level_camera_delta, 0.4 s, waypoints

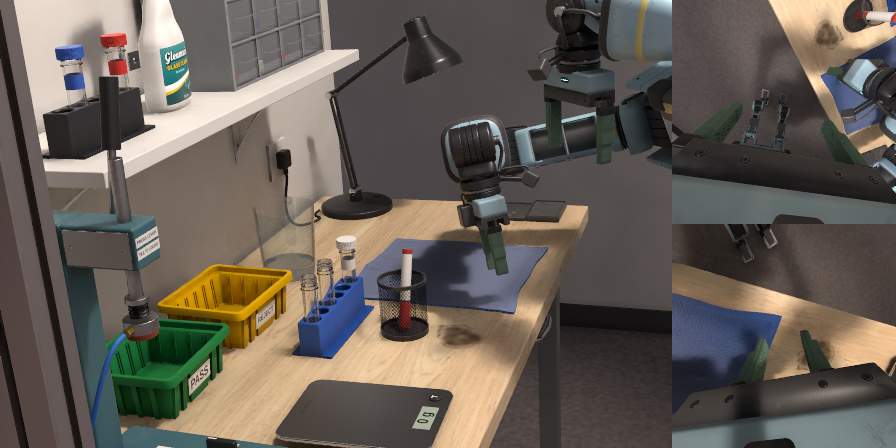R 225 612 1551, 14 98 -17, 11 -18 -98, 45. L 336 387 1435, 0 100 0, -40 0 92, 110. Camera 702, -3 32 95, 100 8 0

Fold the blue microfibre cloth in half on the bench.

R519555498517472516500 L500500500
